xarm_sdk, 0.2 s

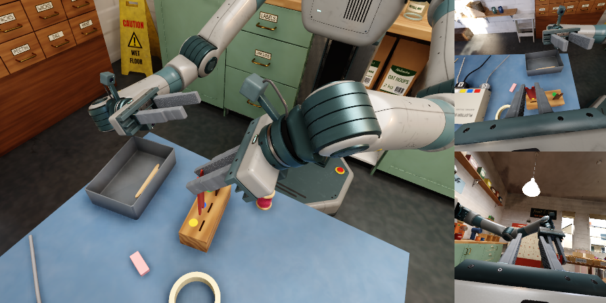R 718 -108 257, -16 89 42, 99 17 0, 46. L 820 4 207, 18 -66 -73, -96 -26 0, 24. Camera 1049 198 587, -59 -37 -72, -56 82 5
right.set_servo_cartesian([718.2, -107.5, 256.5, 0.3, -64.9, -80.4])
right.set_gripper_position(304)
left.set_servo_cartesian([820.1, 3.6, 206.5, 179.8, -42.9, -74.7])
left.set_gripper_position(161)

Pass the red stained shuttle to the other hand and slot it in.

right.set_servo_cartesian([718.3, -107.0, 256.3, 0.3, -64.9, -80.3])
left.set_servo_cartesian([822.2, 3.1, 167.0, 180.1, -42.9, -74.6])
left.set_gripper_position(0)
